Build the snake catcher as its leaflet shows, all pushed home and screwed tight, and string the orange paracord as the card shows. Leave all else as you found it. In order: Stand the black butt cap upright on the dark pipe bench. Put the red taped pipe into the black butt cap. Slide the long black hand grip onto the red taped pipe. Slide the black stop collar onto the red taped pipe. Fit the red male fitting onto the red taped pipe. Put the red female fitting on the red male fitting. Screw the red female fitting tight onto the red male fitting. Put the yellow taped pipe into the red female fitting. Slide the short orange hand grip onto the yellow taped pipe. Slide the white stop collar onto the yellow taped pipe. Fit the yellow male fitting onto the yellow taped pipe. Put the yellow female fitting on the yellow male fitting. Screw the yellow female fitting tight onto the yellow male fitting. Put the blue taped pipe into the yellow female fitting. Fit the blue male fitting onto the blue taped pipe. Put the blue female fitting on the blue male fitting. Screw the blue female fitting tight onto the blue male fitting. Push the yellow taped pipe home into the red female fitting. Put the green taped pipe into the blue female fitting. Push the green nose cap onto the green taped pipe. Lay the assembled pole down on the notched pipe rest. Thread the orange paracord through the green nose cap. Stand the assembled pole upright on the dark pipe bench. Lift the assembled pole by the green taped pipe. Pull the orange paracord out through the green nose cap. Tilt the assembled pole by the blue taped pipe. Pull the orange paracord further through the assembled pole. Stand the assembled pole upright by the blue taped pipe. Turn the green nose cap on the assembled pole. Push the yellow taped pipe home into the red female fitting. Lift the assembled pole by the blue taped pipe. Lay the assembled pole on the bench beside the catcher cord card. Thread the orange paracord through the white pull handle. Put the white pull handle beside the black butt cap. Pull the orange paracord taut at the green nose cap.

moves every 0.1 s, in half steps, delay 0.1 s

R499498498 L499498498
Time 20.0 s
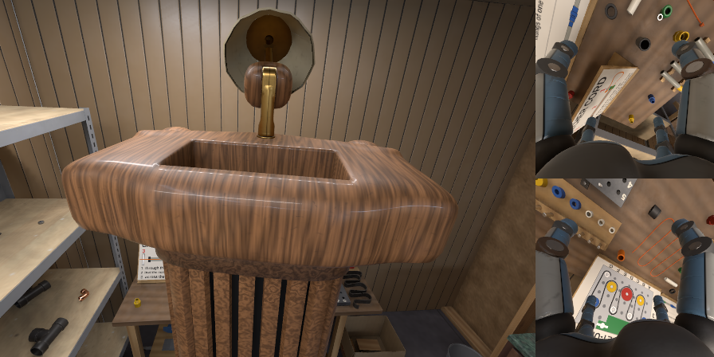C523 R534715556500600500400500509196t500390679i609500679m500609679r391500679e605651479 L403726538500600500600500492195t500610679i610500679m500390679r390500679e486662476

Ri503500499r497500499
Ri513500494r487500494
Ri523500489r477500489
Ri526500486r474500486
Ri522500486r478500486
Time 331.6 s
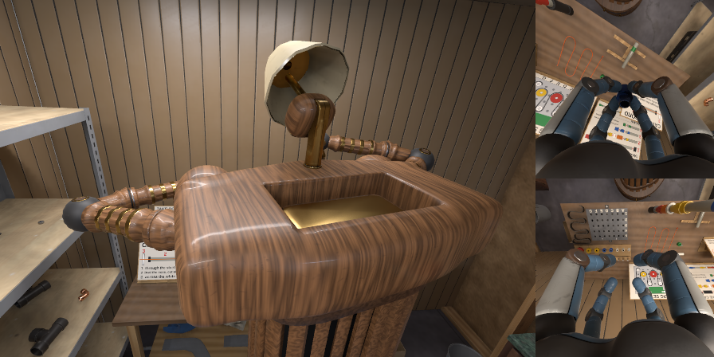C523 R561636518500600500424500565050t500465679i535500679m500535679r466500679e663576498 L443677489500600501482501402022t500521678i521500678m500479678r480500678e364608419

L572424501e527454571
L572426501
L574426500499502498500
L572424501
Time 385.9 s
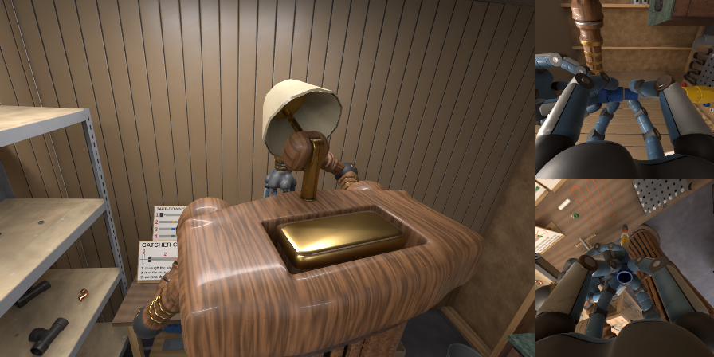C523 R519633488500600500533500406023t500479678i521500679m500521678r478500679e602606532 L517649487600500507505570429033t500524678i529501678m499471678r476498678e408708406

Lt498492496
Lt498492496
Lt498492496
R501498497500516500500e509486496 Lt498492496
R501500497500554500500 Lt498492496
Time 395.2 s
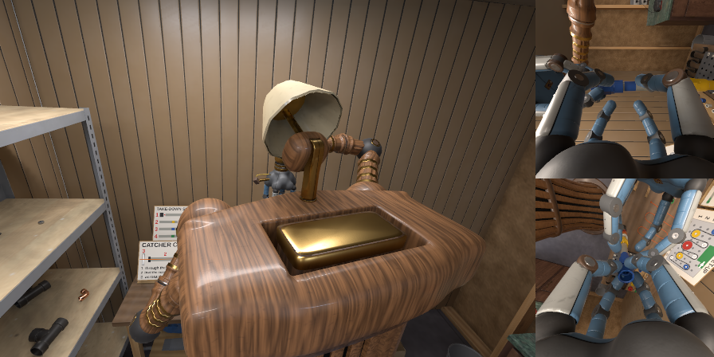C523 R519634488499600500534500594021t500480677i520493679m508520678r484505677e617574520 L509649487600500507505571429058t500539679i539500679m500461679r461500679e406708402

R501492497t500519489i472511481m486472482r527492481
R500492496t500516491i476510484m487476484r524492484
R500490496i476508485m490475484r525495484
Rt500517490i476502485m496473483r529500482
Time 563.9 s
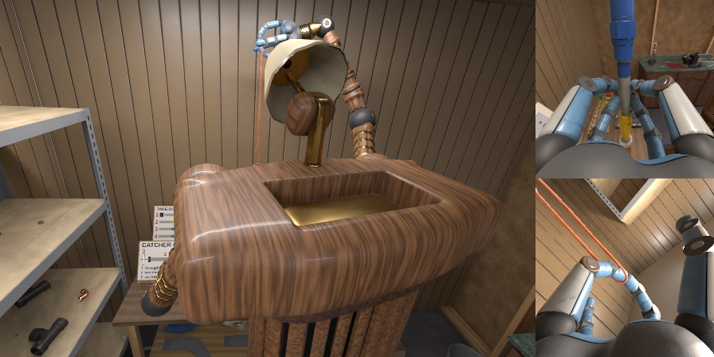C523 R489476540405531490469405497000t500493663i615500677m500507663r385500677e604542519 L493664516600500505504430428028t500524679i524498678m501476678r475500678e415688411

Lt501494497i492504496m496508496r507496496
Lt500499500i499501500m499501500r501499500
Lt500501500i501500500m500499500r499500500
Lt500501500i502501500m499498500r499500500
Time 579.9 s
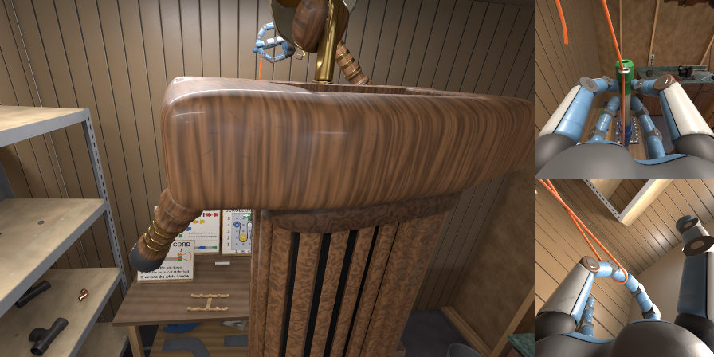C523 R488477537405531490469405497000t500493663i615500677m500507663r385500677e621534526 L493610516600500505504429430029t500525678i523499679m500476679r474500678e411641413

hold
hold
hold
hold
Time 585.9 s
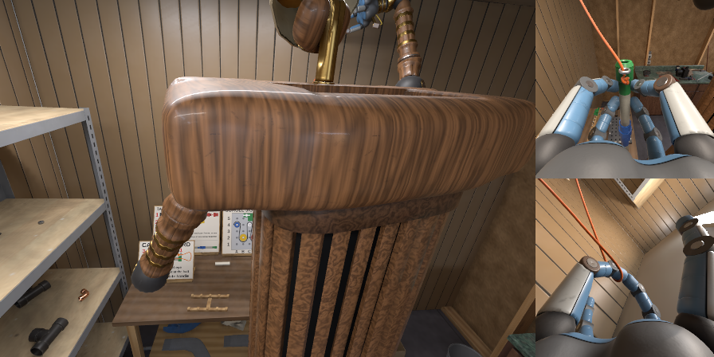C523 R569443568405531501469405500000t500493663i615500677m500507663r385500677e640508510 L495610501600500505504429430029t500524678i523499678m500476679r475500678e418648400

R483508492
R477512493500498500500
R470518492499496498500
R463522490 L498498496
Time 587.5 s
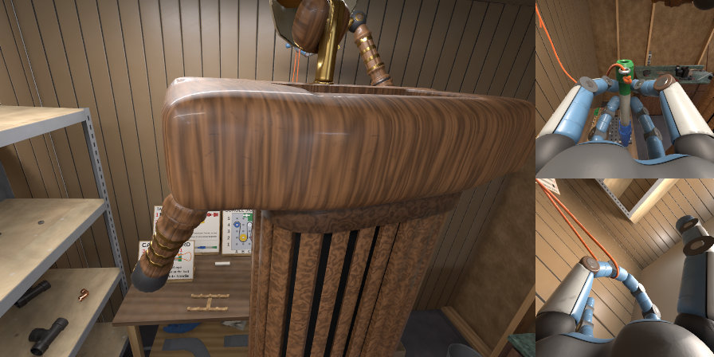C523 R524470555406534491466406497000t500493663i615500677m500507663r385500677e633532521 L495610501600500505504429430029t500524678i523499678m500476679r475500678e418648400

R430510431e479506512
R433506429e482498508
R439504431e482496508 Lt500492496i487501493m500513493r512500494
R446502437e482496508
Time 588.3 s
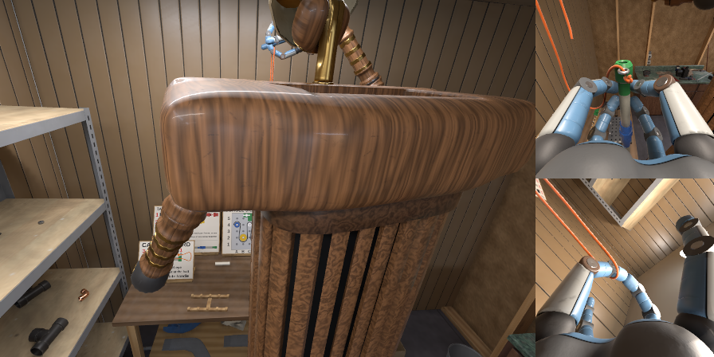C523 R497474530407534491466406497000t500493663i615500677m500507663r385500677e628530523 L494610501600500505504429430027t500524678i522496678m502477678r476501677e418648400

R477500469e486494504
R482500475e491500504
R488500483e491500504
R494500487e493502503
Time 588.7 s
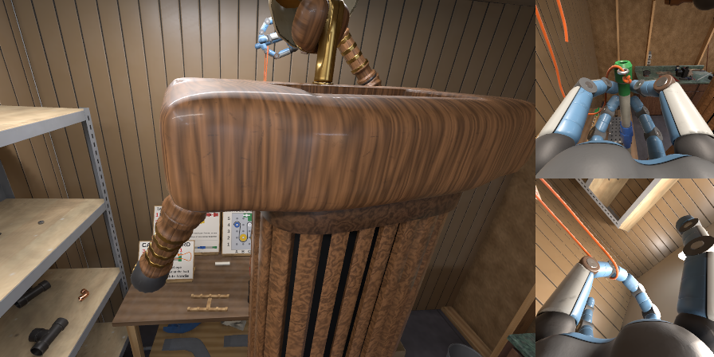C523 R491475524407534490466406497000t500493663i615500677m500507663r385500677e626528524 L494610501600500505503429430026t500523677i522496677m502477678r476502677e418648400

Re495502502
hold
R500498496
hold
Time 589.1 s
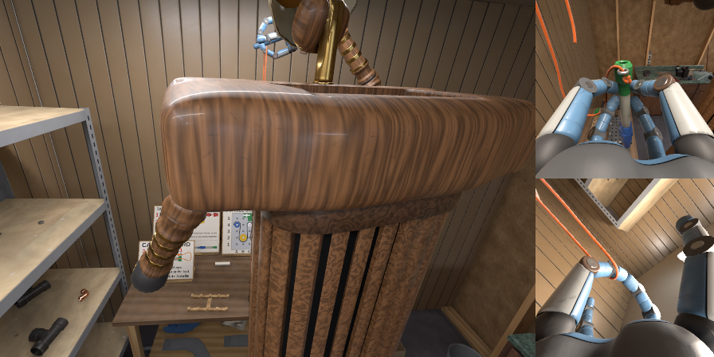C523 R490475523407534490466406496000t500493663i615500677m500507663r385500677e625528524 L494610501600500505504429429026t500523677i522496677m502477678r476502677e418648400

hold
hold
hold
R501500497
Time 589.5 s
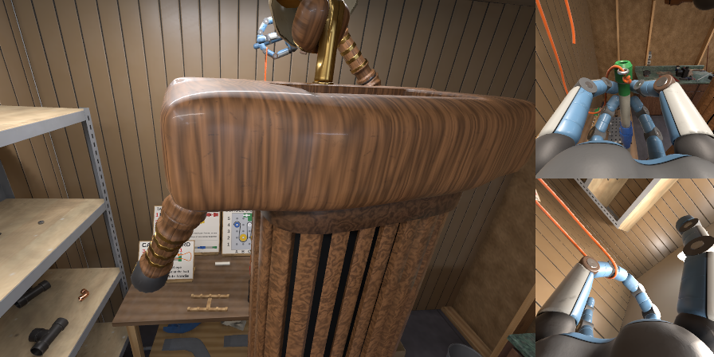C523 R490475523407534490466406496000t500493663i615500677m500507663r385500677e625528524 L494610501600500505504429430026t500523677i522496677m502477678r476502677e418648400

hold
hold
hold
hold
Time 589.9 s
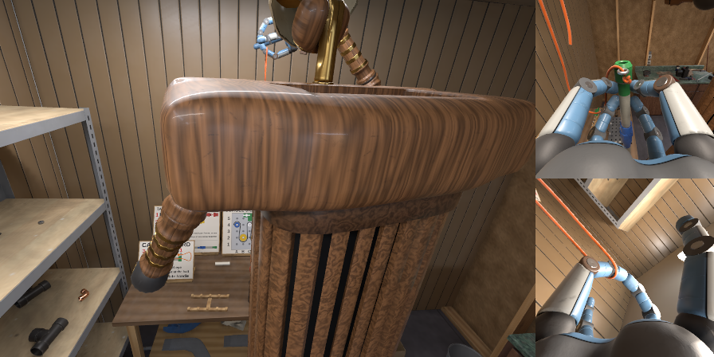C523 R490475523407534490466406497000t500493663i615500677m500507663r385500677e625528524 L494610501600500505504429430026t500523677i522496677m502477678r476502677e418648400

hold
hold
hold
hold
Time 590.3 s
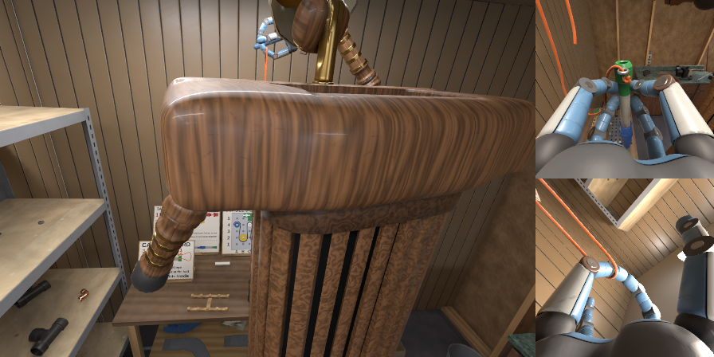C523 R490475523407534490466406496000t500493663i615500677m500507663r385500677e625528524 L494610501600500505504429430026t500523677i522496677m502477678r476502677e418648400

hold
hold
hold
hold
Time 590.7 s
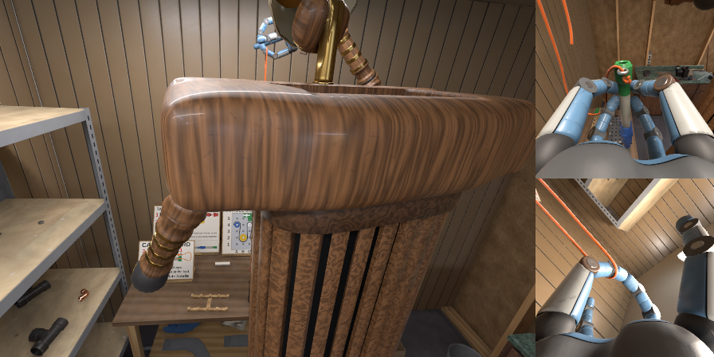C523 R490475523407534490466406496000t500493663i615500677m500507663r385500677e625528524 L494610501600500505504429430026t500523677i522496677m502477678r476502677e418648400

hold
hold
hold
hold
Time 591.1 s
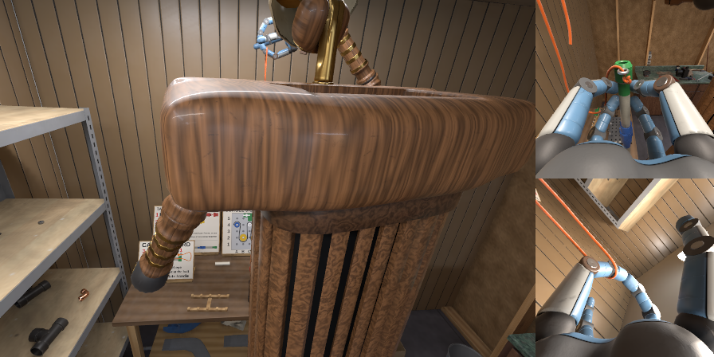C523 R490475523407534490466406496000t500493663i615500677m500507663r385500677e625528524 L494610501600500505504429430026t500523677i522496677m502477678r476502677e418648400

hold
hold
hold
hold
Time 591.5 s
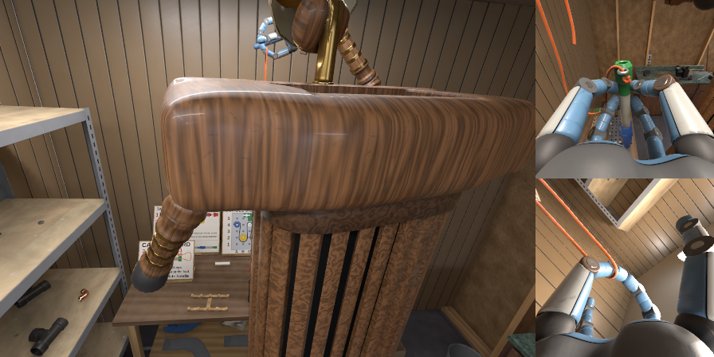C523 R490475523407534490466406496000t500493663i615500677m500507663r385500677e625528524 L494610501600500505504429430026t500523677i522496677m502477678r476502677e418648400

hold
hold
hold
hold
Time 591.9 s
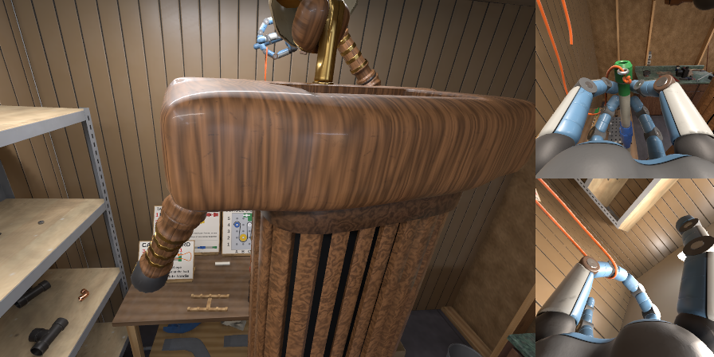C523 R490475523407534490466406496000t500493663i615500677m500507663r385500677e625528524 L494610501600500505504429430026t500523677i522496677m502477678r476502677e418648400

hold
hold
hold
hold
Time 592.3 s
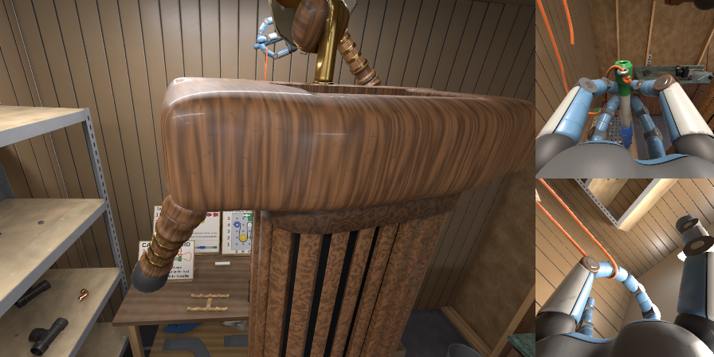C523 R490475523407534490466406496000t500493663i615500677m500507663r385500677e625528524 L494610501600500505504429430026t500523677i522496677m502477678r476502677e418648400

hold
hold
hold
L501498497
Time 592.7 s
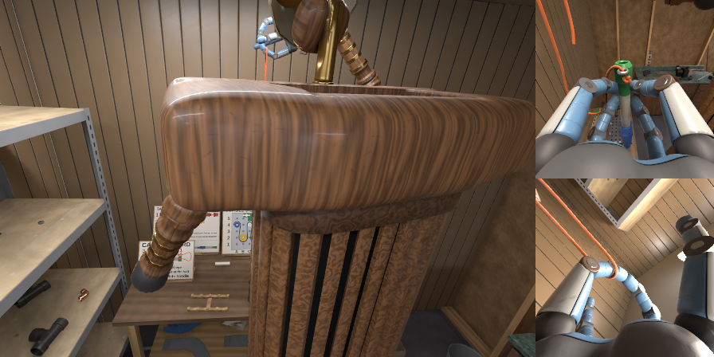C523 R490475523407534490466406496000t500493663i615500677m500507663r385500677e625528524 L494610501600500505504429430026t500523677i522496677m502477678r476502677e418648400

L500498500
L499498503
L500498504
L501498508502500499500
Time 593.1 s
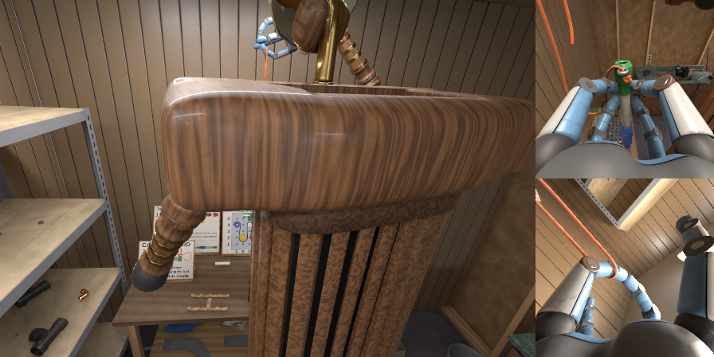C523 R490475523407534490466406496000t500493663i615500677m500507663r385500677e625528524 L494610502600500505503429430026t500523677i522496677m502477678r476502677e418648401

R500500496 L500496511
L500496515
R499502494 L501498517502498499500
L503498521503498497500
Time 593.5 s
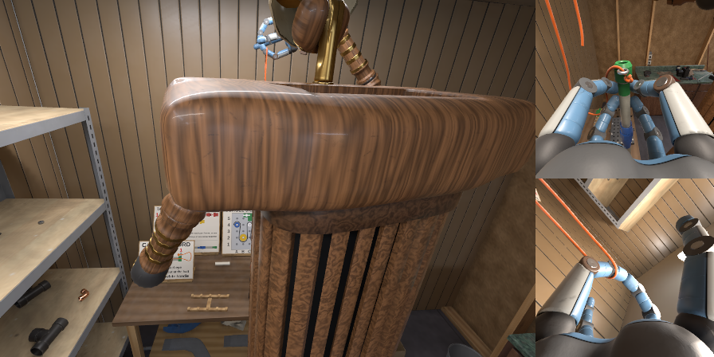C523 R490475523407534490466406496000t500493663i615500677m500507663r385500677e625528524 L494610505600500504503430429026t500523677i522496677m502478678r476502677e416646404

R500500496 L502498523e485484526
R502500495 L502498523502500499500
R500502496 L500498524504500498500
R500502496 L501498522
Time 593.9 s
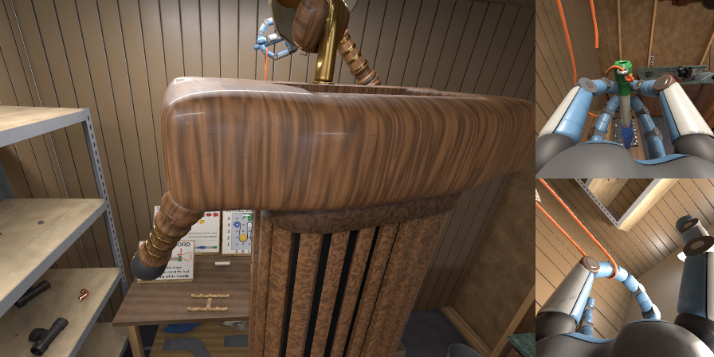C523 R491476523407534490466406496000t500493663i615500677m500507663r385500677e626529524 L495610512600498504502431428026t500523677i522496677m502478677r476502677e414643410

R499502494 L499498518
R499502494 L500496515502498499500
R499502494 L501496513
L501498508
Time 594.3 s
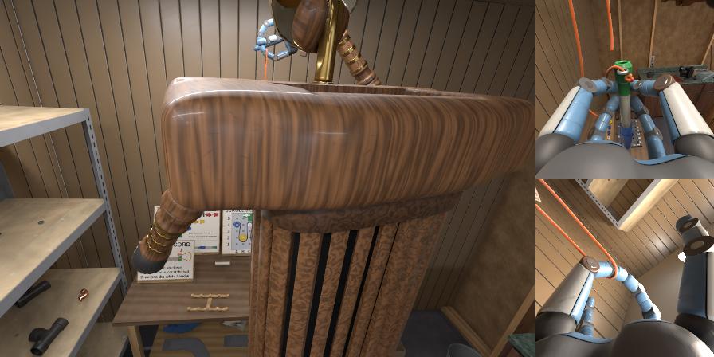C523 R490477523407534490466406497000t500493663i615500677m500507663r385500677e626529524 L495610516600497505502432427026t500523677i522496677m502478677r476502677e413642413

R499502494 L500498504
L501498502
R500502496 L500498500502500499500
hold
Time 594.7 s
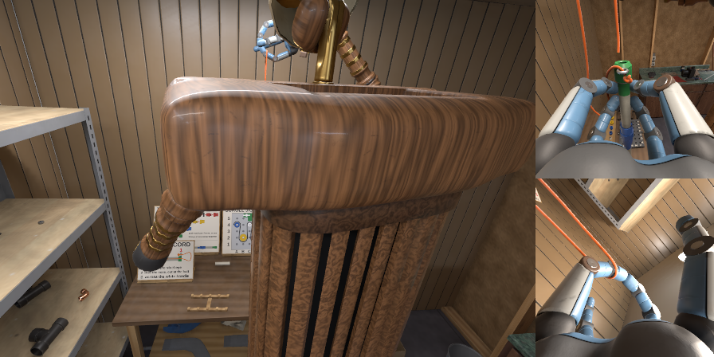C523 R490477523407534490466406496000t500493663i615500677m500507663r385500677e626530524 L495610518600497505502432427026t500523677i522496677m502478677r476502677e413641415

R500500496
R499500494 L500500496
R499500494 L500504496
L498504496
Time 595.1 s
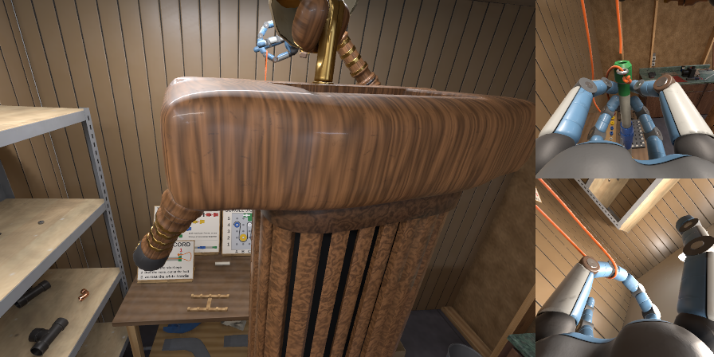C523 R491478523407534490466406496000t500493663i615500677m500507663r385500677e626530524 L495610518600497505502433426026t500523677i522496677m502478677r476502677e413641415

L498504496
L500504496
L500504496
hold
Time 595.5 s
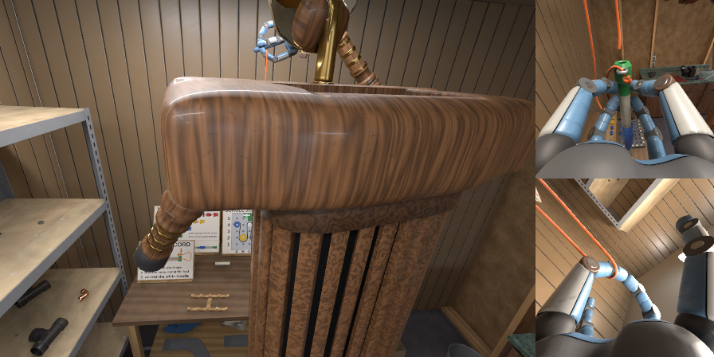C523 R491478523407534490466406496000t500493663i615500677m500507663r385500677e626530524 L495612518600497505502433426026t500523677i522496677m502478677r476502677e414642414

hold
hold
hold
hold
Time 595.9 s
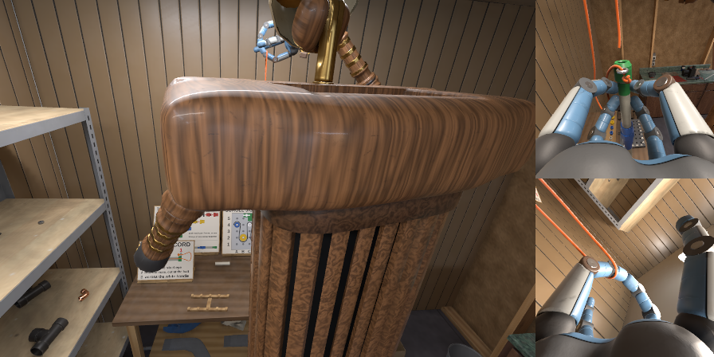C523 R491478523407534490466406496000t500493663i615500677m500507663r385500677e626530524 L495612518600497505502433426025t500523677i522496677m502478677r477503677e414642414

hold
hold
hold
hold
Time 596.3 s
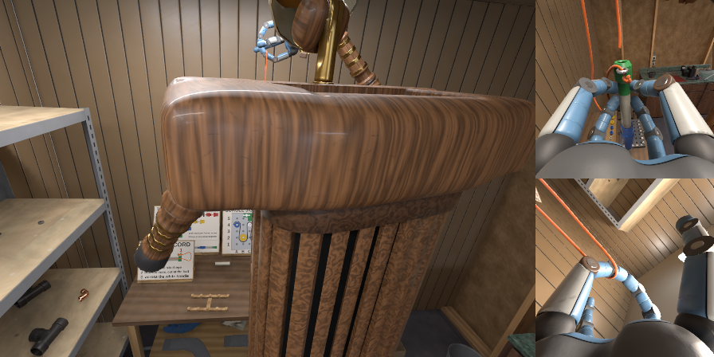C523 R491478523407534490466406496000t500493663i615500677m500507663r385500677e626530524 L495612518600497505501433426025t500523677i522496677m502478677r477503677e414642414

hold
hold
hold
hold
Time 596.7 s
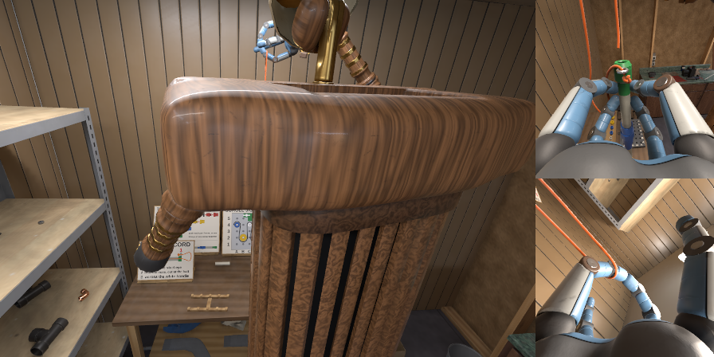C523 R491478523407534490466406496000t500493663i615500677m500507663r385500677e626530524 L495612518600497505502433426025t500523677i522496677m502478677r477503677e414642414

R500500496
hold
R498500495
R497502493
R497502493
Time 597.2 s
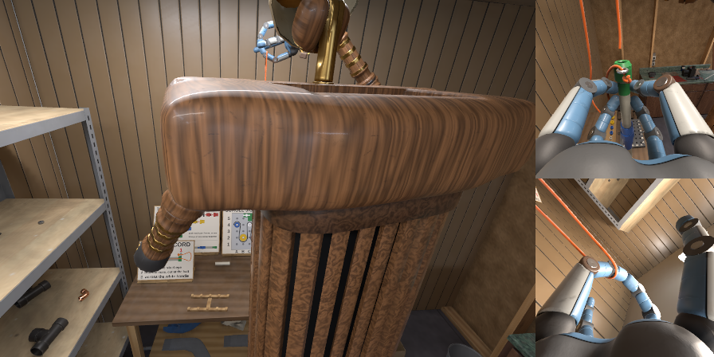C523 R490478523407534490466406496000t500493663i615500677m500507663r385500677e626531524 L495612518600497505502433426025t500523677i522496677m502478677r477503677e414642414

R498502495
R497504493
R495504494
R495504494
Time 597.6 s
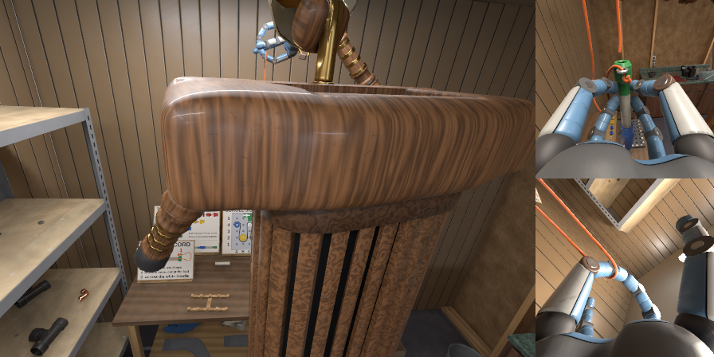C523 R490480522407534490466406496000t500493663i615500677m500507663r385500677e626531524 L495612518600497505502433426025t500523677i522496677m502478677r477503677e414642414

R497502493
R499502492
R499502492
hold
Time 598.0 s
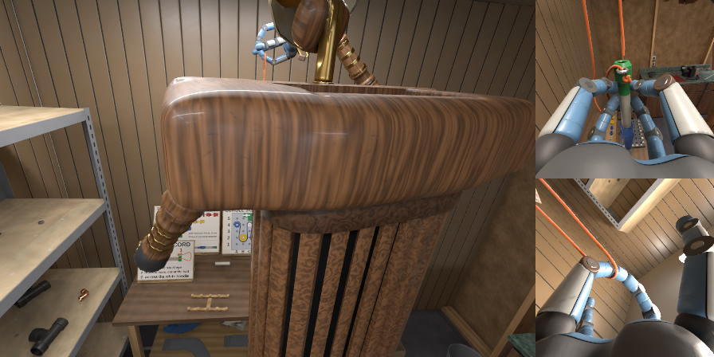C523 R489481522407534490466406496000t500493663i615500677m500507663r385500677e626532524 L495612518600497505502433426025t500523677i522496677m502478677r477503677e414642414

hold
R498500496
R498504496
R500506496
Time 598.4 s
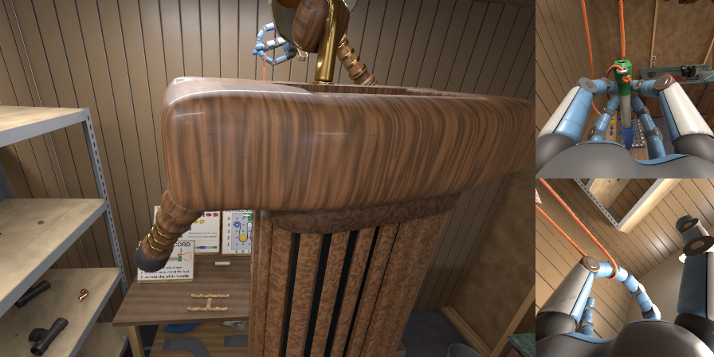C523 R489481522407534490466406496000t500493663i615500677m500507663r385500677e626532524 L495612518600497505502433426025t500523677i522496677m502478677r477503677e414642414

R499506494e503508501
R499508494e500504500
R500510496e501512502
R500510496e497514503
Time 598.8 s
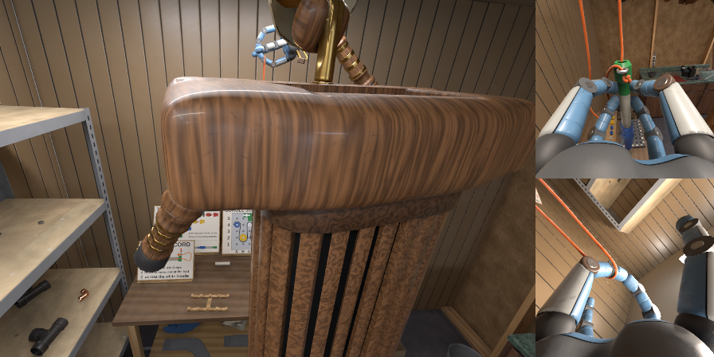C523 R489483522407534490466406496000t500493663i615500677m500507663r385500677e627534524 L495612518600497505502433426025t500523677i522496677m502478677r477503677e414642414

R498508496e499512503
R498508496e497512503
Re495506502
R499500494
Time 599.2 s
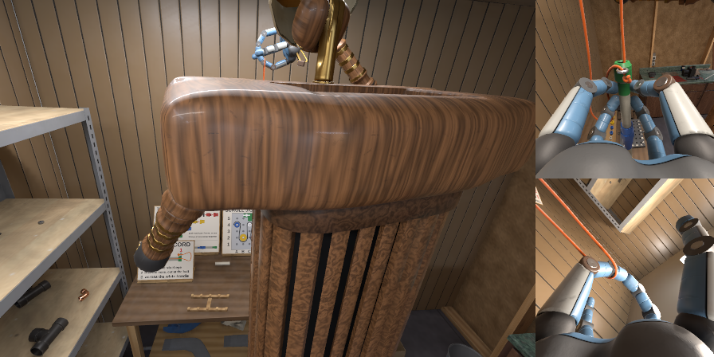C523 R489485522407534490466406497000t500493663i615500677m500507663r385500677e627535524 L495612518600497505502433426025t500523677i522496677m502478677r477503677e414642414

hold
hold
hold
hold
